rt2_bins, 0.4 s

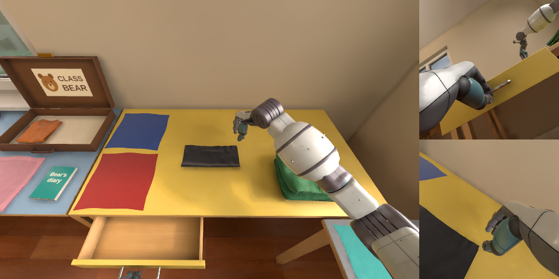R 784 -138 816, -1 10 -99, 99 14 0, 26, tips 21 34 154, 30 81 154, 6 82 155. L 250 248 667, 88 -6 -47, -46 3 -89, 0, tips 20 -54 151, 26 -66 154, 6 -61 153. Base. Head 0 48. Camera 205 0 1422, 67 0 -74, 0 -100 0

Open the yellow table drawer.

0 128 128 128 128 128 128 198 128 128 128 128 128 128 128 128 128 103 128 128 128 128 128 254 128 128 128 128 128 129 128 128 128 128 128 128 128 128
